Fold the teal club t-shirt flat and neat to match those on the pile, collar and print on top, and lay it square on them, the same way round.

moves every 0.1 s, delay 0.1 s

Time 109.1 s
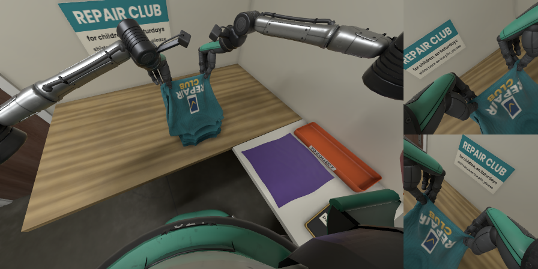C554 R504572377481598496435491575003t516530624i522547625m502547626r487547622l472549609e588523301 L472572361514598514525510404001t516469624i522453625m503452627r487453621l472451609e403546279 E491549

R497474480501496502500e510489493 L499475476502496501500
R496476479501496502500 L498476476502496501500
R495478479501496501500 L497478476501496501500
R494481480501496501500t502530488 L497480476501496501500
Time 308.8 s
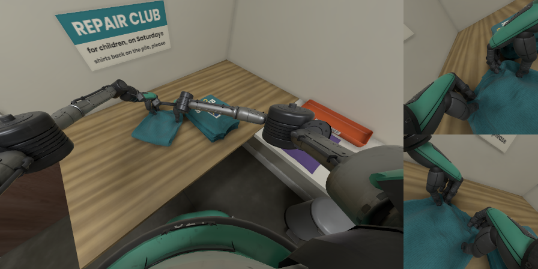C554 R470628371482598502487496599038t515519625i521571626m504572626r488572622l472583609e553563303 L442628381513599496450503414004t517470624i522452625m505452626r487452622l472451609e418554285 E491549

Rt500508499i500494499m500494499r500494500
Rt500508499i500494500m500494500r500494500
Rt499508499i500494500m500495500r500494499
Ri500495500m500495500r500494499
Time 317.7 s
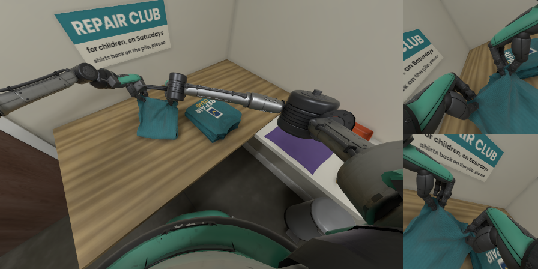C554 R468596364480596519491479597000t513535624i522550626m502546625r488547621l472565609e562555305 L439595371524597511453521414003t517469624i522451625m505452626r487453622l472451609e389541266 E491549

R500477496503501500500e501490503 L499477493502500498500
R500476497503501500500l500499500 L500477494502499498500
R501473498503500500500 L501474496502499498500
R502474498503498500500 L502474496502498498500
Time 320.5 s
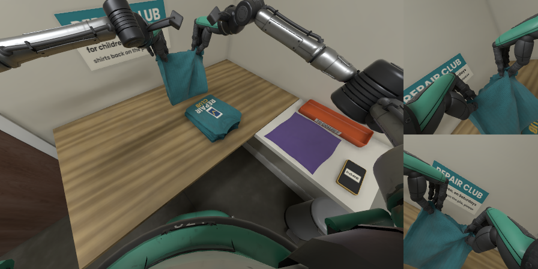C554 R496555390462590520444460572000t514535624i522550626m502546625r488547621l472557609e585539303 L470555378512590541513540409003t516469624i522451625m505451626r487453622l472451609e401525279 E491549

R507499505 L508500503
hold
R500500500
Rl500501500 L500499499
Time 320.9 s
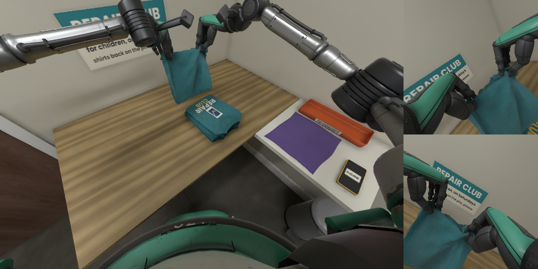C554 R500555392461590519441460570000t514535624i522550626m502546625r488547621l473555608e584538303 L473555380510590542516541410003t515469624i522451625m505451626r487453622l472451609e405524281 E491549

hold
hold
hold
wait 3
B500495504
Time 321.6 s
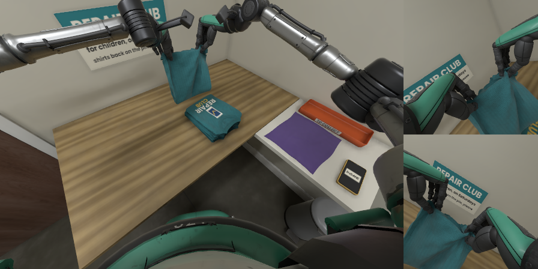C554 R500555393461590519441460570000t514535624i522550626m502546625r488547621l473556608e584538303 L473555380511590542516541410003t515469624i522451625m505451626r487453622l472451609e405524282 E491549

B500486510
B500473519
B500462526
B500452532
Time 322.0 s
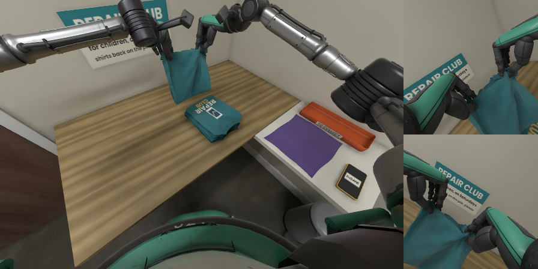C554 R500555393462590519441460570000t514535624i522550626m503546625r488547621l473556608e585538302 L473555380511590542516541410003t515469624i522451625m505451626r487453622l472451609e405524282 E491549

B500446537
R502499500 B501442540
B501440542
B501441541
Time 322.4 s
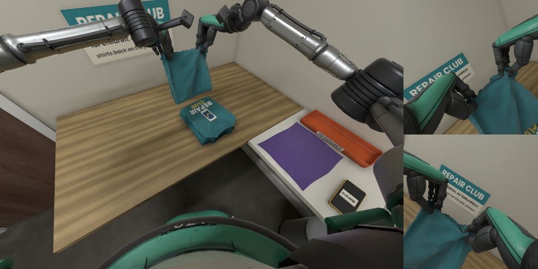C554 R500555393461590519441459570000t514535624i522550626m503546625r488547621l473556608e582538301 L473555380511590542516541410003t515469624i522451625m505451627r487453622l472451609e403524283 E491549

B501444539
B501451534
B500459529
B500469522
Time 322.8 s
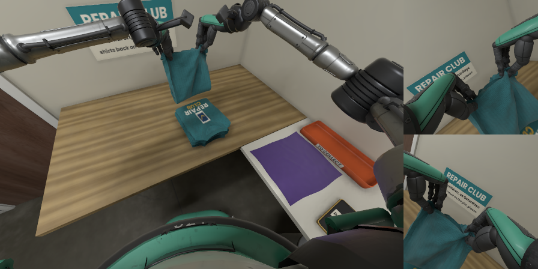C554 R499555393461590519441459570000t514535624i522550626m503546625r488547621l473556608e582538302 L473555380510590542516541410003t515469624i522451625m505451627r487453622l472451609e402524282 E491549

B500480514
hold
hold
hold
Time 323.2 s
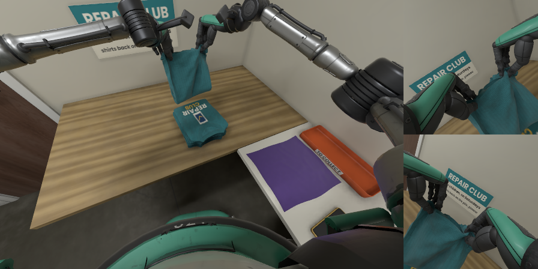C554 R499555393461590519441459570000t514535624i522550626m503546625r488547621l473556608e584538303 L473555380510590542516541410003t515469624i522451625m505451627r487453622l472451609e404524281 E491549

hold
hold
hold
hold
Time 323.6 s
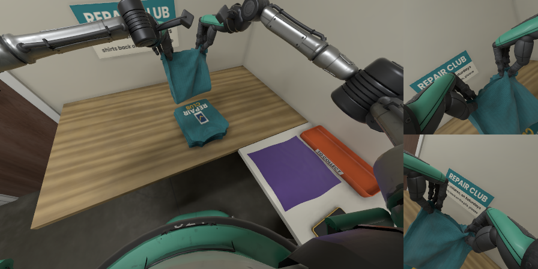C554 R500555393461590519441460570000t514535624i522550626m503546625r488547621l473556608e584538303 L473555380511590542516541410003t515469624i522451625m505451627r487453622l472451609e405524282 E491549

hold
hold
hold
hold
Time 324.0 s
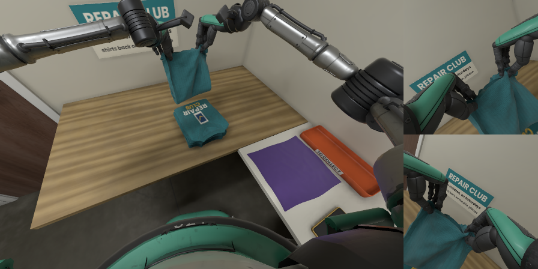C554 R500555393461590519441460570000t514535624i522550626m503546625r488547621l473556608e585538303 L473555380511590542516541410003t515469624i522451625m505451627r487453622l472451609e405524282 E491549

R500502503 L499501502
R499505507499500499500 L498504505499500500500
R498508510 L496506508498500500500
R498510511498499498500 L496507508498500499500
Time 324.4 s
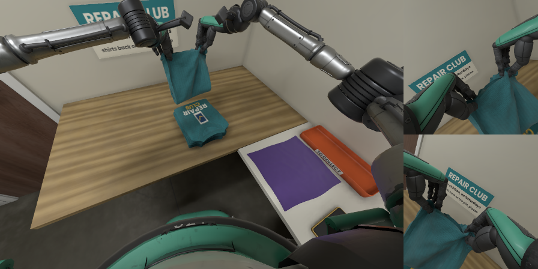C554 R499556394462590519441461570000t514535624i522550626m503546625r488547621l473556608e583538303 L473556381511590542516540410003t515469624i522451625m505451627r487453622l472451609e405524282 E491549

R498512511 L496508508498500499500
R498512510498500498500 L497509507497500499500
R499513508498500498500 L497510506497500500500
R499514506498500498500 L498512505497500500500
